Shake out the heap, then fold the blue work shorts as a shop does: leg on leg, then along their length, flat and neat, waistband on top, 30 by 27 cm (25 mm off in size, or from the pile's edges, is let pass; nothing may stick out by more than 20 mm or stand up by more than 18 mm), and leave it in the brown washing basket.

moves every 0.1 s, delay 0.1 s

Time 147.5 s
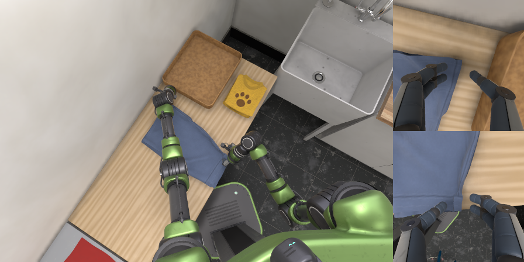C577 R539827297479597513550500587042t500470646i512529647m488529646e603779230 L459827372484598509541499591041t500530646i512471647m488471646e479755267

R501476499 L500474499
R500486499
R500494499
R500498499
hold
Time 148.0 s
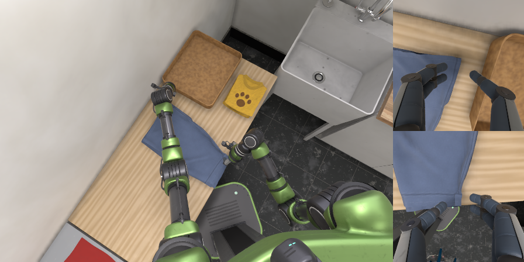C577 R539819297479597513550500587042t500470646i512529647m488529646e602779231 L459819371484598508541499591041t500530646i512471647m488471646e479756266

hold
R500499500501499500500 L501499496500502502500
R500499501502498500500 L501500493500506503500
R500498503503496500500 L502502488499510506500
R499498504504495501500 L502502485499514508500
R499497505505494501500 L503502481498517509500
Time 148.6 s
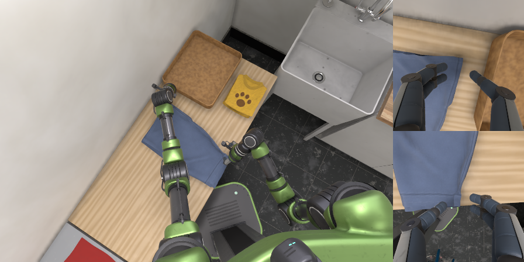C577 R539819298478597514547497588042t500470646i512529647m488529646e602779232 L459819369480598509548502587041t500530646i512471647m488471646e480758264

R499497506506494501500 L503502480498519510500
R499497507507494501500 L504502479497521511500
R499498507507494501500 L505503480497521511500
R499498507507493501500 L505503480497521511500
R499498507507493501500 L506502481498521511500
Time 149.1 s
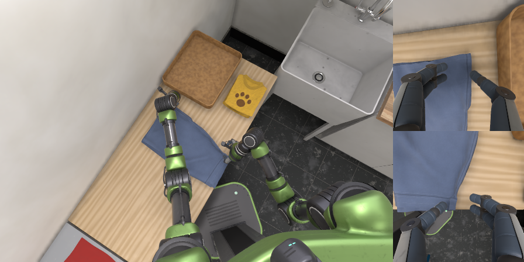C577 R538818301475595520540491591042t500470646i512529647m488529646e602779232 L461821362469594513569513571041t500530646i512471647m488471646e482763257

R498498507506493501500 L506502481498522510500
R498498507506493501500 L507502482499522509500t500501500
R498498507506493501500 L507501482499522509500
R498499507506492501500 L508502482499522509500
R498499507506492501500 L509501483499522509500
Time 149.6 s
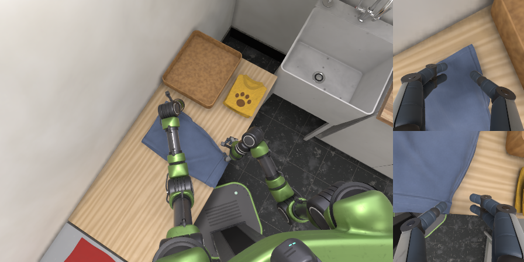C577 R537817304472592526531483594042t500470646i512529647m488529646e601779233 L463821355462590521585524548042t500531646i512471647m488471646e485768249

R498499506506492501500 L509501483498522509500
R499499506506493500500 L510501483498522508500
R499499506506493500500 L511501483499522508500
R499500506505492500500 L512501482499523507500
R498500506505492500500 L513501482500523506500
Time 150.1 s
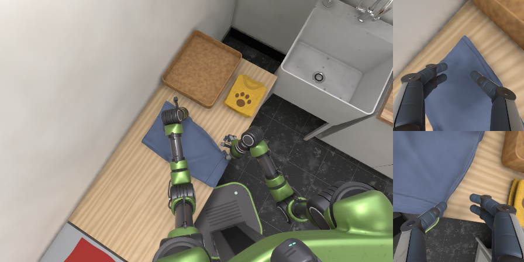C577 R537817307468590530521476595042t500470646i512529647m488529646e601779234 L467822349460586532592535520042t500531646i512471647m488471646e487772242

R498501506505492500500 L514501482500523506500
R498501505505492500500 L514501482500523506500
R498501505506492501500 L515501481499523506500
R498500505506492501500i500501500m500501500 L515501480499523506500i500499500m500499500
R498501505506492501500 L516501480499523505500
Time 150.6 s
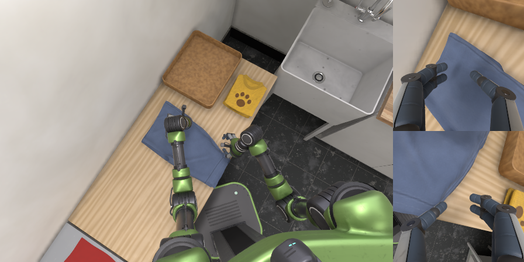C577 R536818310464588532511470595043t500470646i512529647m488529646e600779235 L473822342465583543590542491042t500531646i512471647m488471646e489775235

R499501505505492500500 L517501479500523504500
R498502504505492500500 L517501479500524504500
R498502504505492500500 L518501477500524503500
R498502504505492500500 L519501477500524503500
R498502504505492500500 L520501476500524502500
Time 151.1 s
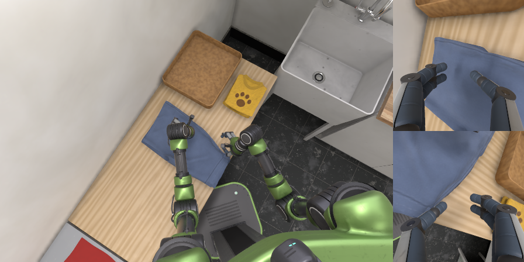C577 R535818312460585534501463593043t500470646i512530647m488530646e600780235 L480823335476582552580547463043t500531646i512471647m488470646e490777226

R499503504505492500500 L520500476500523503500
R499504504504492500500 L521500475500523503500
R499504503504492500500 L521500474500524502500
R499503503504492499500 L521500473501524501500
R499504503505492499500 L521500472501524500500
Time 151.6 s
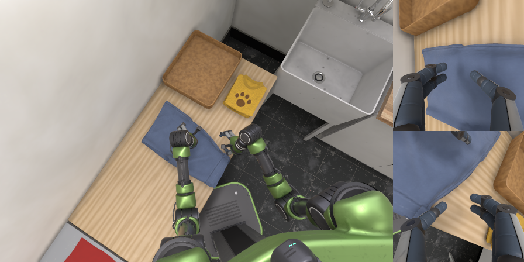C577 R534820314456583534490458590043t500470646i512530647m488530646e599780236 L488823325492581558563549440043t500531646i512471647m488470646e491779218

R498504503505491499500 L521499470501524500500
R498504503504491500500 L522498469500524500500
R499504502504491500500t500499500 L522499468500524500500
R499504502504492500500 L521499469500523500500
R499504502504492500500 L520499470500521499500
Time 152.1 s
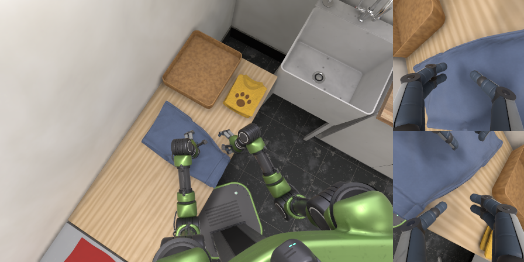C577 R533822315453581533480453586044t500469646i512530647m488530646e599780237 L497823314511581558541550424043t500531646i512471647m488470646e492779209

R499503501503494500500 L517498474500518499500
R499502501502495500500 L514498478500514499500
L508498486500509500500
L504499492
hold
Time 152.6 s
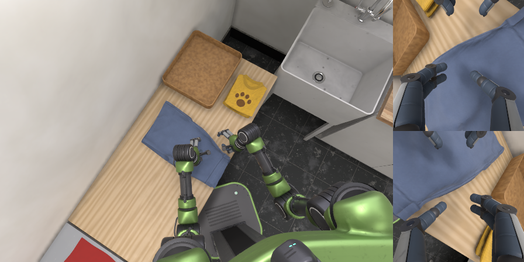C577 R533823315450581533474451583044t500469646i512530647m488530646e598780238 L503823306521580555526550417043t500531646i512471647m488470646e493780204

hold
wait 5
R500497498 L501497499
R500490498e500491500 L501490499e500491500
R500481499e500482500 L501481499e500482500
R500474499e500474500 L500474499e500474500
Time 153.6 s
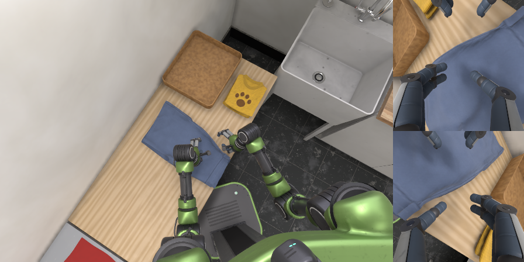C577 R533820315451581533474451583044t500469646i512530647m488530646e599778237 L503820306522580555526550417043t500531646i512471647m488470646e493778204

R500473499e500471500 L500473499e500471500
R500478499e500476500 L500478499e500476500
hold
hold
hold
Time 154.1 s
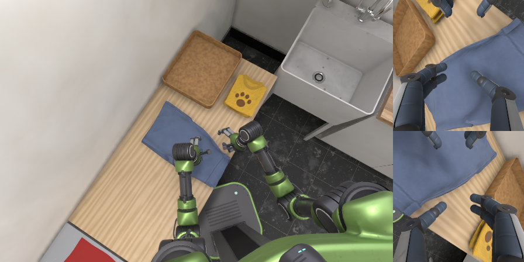C577 R533813315451581533474451583044t500469646i512530647m488530646e599770237 L503813306522580555526550417043t500531646i512471647m488470646e493770204

hold
B500499501
B497495508
B493487519
B489477532
R504498498501500500500 B486468544
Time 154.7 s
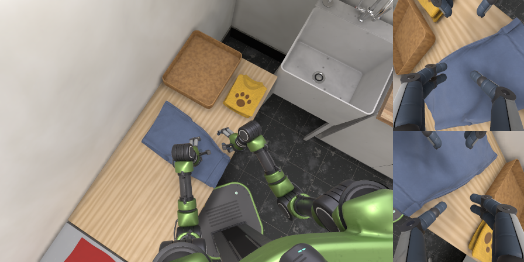C577 R531813314450581531471451582044t500469646i512530647m488530646e602770239 L502813304520580556529550418043t500531646i512471647m488470646e498770201

B483461554
B480455563
L501499500 B478450571
B477446577
B476443581
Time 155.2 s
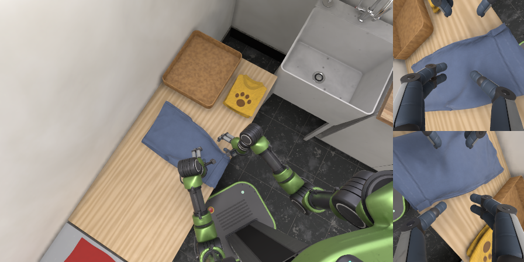C577 R533813306444581520454450574044t500469646i512530647m488530646e618770248 L506813289507580559546550426043t500531646i512471647m488470646e525770187

B476441582
B476442582
B476444579
B477447575
B479451568
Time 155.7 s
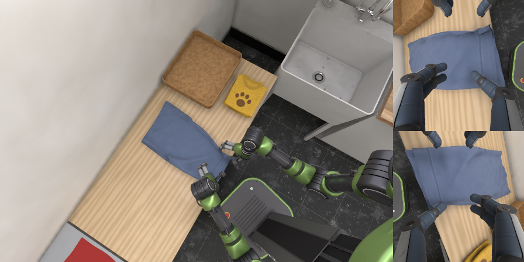C577 R537813296441580503435450558044t500469646i512530647m488530646e634770264 L515813272490580559565550443043t500531646i512471647m488470646e563770180

B482457560
B484465551
B487473540
B491481528
B495489515
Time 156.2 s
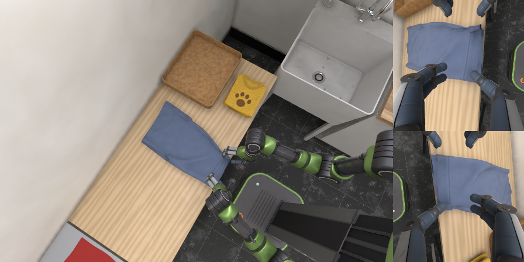C577 R540813290441580492426450545044t500469646i512530647m488530646e641770276 L524813263479580556574550456043t500531646i512471647m488470646e585770180

hold
hold
hold
hold
hold
